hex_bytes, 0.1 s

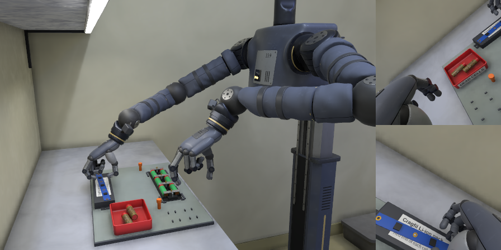R -288 422 993, 5 98 -17, -95 0 -30, 19, tips 17 23 106, 17 71 107, 6 43 74, -10 40 66, -21 39 60. L 11 323 774, 0 100 -1, 95 1 31, 72, tips 15 -4 124, 23 -90 125, 6 -90 125, -10 -40 66, -21 -39 59. Base. Camera 477, 0 23 97, 100 1 0

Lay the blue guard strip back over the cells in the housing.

7F97FE8198147F27D8CD780080080080080080080080080080080080080080080080080080080080080041E800800800800800800800800800800800800800800800800800800
